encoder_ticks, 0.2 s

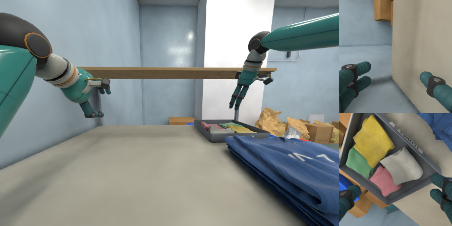R joints 94 69 -56 70 74 -77 -108, 698 -391 211, 45 -7 -89, -56 75 -35, 100, tips 0 -59 146, 12 58 147, -12 58 147. L joints 51 10 3 124 2 -88 8, 613 185 214, 90 -7 -43, -43 5 -90, 69, tips 0 44 145, 12 -42 147, -12 -43 147. Torso joints 423. Base. Head -6 9. Camera 194 -9 235, 98 -10 -15, -10 -99 0
3122,2836,1413,2839,2893,1168,818,100,0,-59,146,12,58,147,-12,58,147,2625,2166,2083,3459,2068,1045,2138,69,0,44,145,12,-42,147,-12,-43,147,423,0,0,2048,1982,2146

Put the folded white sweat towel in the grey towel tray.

3124,2840,1426,2831,2908,1143,891,100,0,-60,146,12,58,147,-12,58,147,2625,2166,2083,3459,2067,1045,2138,70,0,44,145,12,-43,147,-12,-43,147,423,0,0,2048,1982,2146
